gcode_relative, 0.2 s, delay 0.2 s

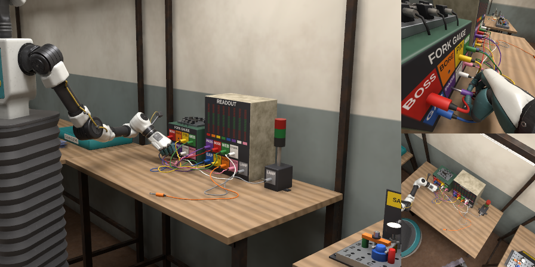R 502 -473 878, 43 -23 -87, -47 -89 0, 1, tips 16 34 106, 18 57 108, 6 45 63, -10 43 55, -22 42 51. Base. Camera -1398 -1387 1435, 91 37 -21, 37 -93 0

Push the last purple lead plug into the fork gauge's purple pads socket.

G91 G1 X2.0 Y-2.0 Z0.2 A0.0 B0.0 C0.0 S0.0
M100 (thumb) -0.5 -1.3 1.0
M100 (index) 0.0 0.8 1.3
